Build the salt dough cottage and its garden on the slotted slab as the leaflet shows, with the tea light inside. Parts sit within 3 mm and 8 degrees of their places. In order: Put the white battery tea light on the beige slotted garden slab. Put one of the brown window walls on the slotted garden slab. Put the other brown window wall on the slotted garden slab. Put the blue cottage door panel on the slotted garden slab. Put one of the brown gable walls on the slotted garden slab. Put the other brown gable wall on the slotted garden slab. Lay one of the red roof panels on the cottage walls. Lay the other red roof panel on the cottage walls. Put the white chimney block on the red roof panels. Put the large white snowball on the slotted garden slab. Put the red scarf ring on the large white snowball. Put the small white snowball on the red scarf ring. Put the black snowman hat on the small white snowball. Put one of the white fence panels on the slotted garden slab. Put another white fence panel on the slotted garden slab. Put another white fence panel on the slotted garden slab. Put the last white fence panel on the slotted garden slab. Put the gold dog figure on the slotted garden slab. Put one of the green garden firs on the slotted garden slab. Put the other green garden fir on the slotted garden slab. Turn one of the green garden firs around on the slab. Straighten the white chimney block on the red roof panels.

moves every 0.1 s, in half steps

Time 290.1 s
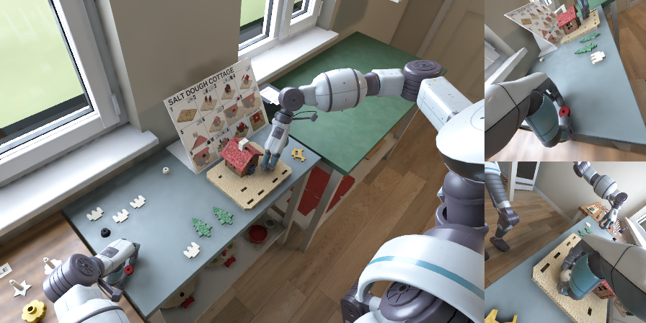C549 R541728438499600500452500412030t521532653i530581655m506584654e660651473 L428738337502600501475501403011t524465633i526420635m509446586e484681223

hold
Ri500498500
Rt500501500i500499500m500499500 L500502500
Rt500499500i500501500m500501500 L500500500
R500500500 L500496500
Rt500499500i500501500m500501500 L500490500
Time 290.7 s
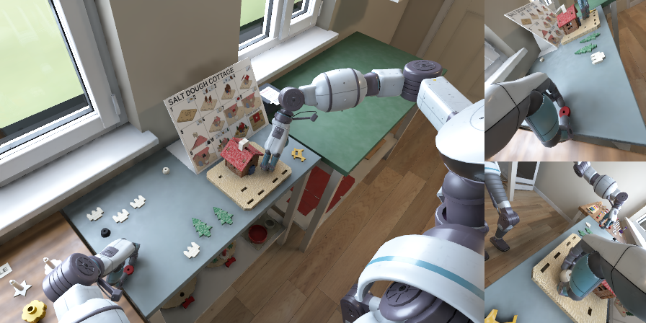C549 R541728438500600500452500412032t521531653i530582655m506585654e660651473 L428737337502600500475501403011t524465633i526421635m509446585e484681223

Rt500499500i500501500m500501500 L500484500t501497499i501503499m500500499
Rt500497500i500503500m500503500 L500480500t501496499i501504499
Rt500494500i500508500m500506500 L499478498t501495499m500500498
R500498500i500508500m500505500 L501476502t500496499m500500497
R500490500m500502500 L509478514500498500500t500497500i500503499m500499497
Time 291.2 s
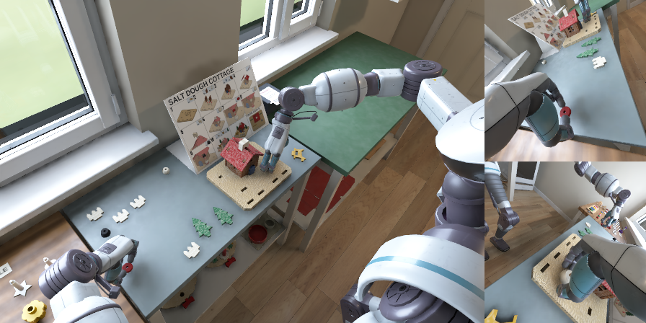C549 R541728438500600500452500412044t521526653i530590655m506591654e660651473 L428732337501600500475501403010t524464633i526421636m509446583e484679223

R500478500e504484502 L522480529m500499499
R500460500e503474503 L544478549500498503500
R500444500 L561472563500496503500t500497499m500500501
R500434500 L575468570501496502500
R501434502500502500500 L579466572502494499500t500497498
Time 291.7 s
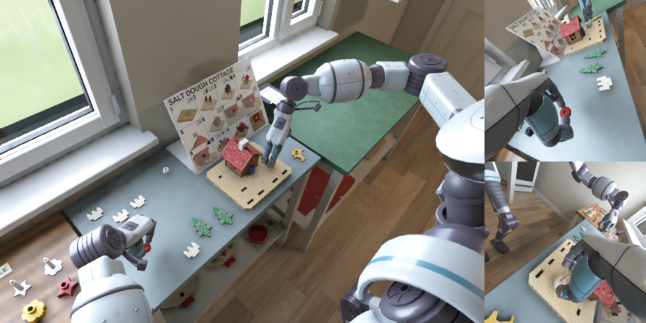C549 R541715438499600501452500412045t521525653i530591655m506591654e661646473 L442725352500600500478500402011t524464634i526421635m509445583e482680226

R505444506500508500500 L581468571502494499500t500496498m500500499e490510529
R510456512500516500500 L579468572i501504498m500500498e488512536
R518468521500526500500 L579466572500496500500t501495498i501505497m500500497
R525478526500534500500 L581468571502494499500t501494498i501506497
R527482529498536501500e559482492 L581468571502494499500
